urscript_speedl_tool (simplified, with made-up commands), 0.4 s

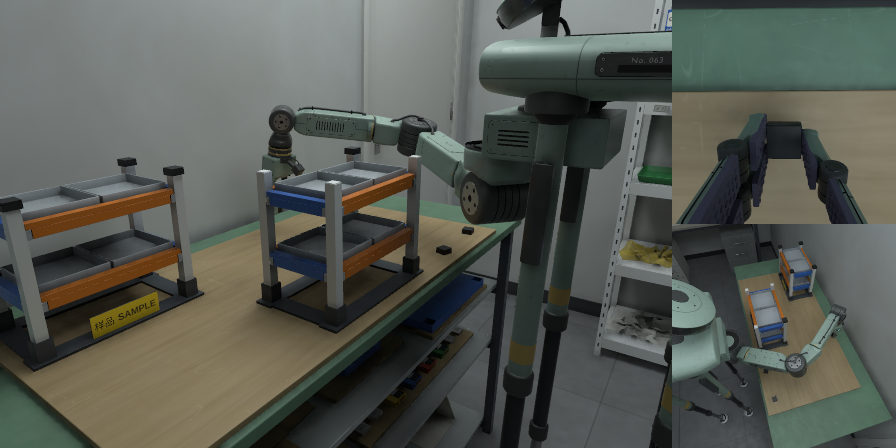R -177 379 1334, -13 99 9, 61 1 79, 26. Base. Camera 461, 0 31 95, 100 1 0

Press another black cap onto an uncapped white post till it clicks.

speedl(in_tool([-0.041, -0.143, -0.187, 0.00, 0.00, 0.00]), a=5)
rq_move(220)
set_base([0.000, 0.000, 0.000])
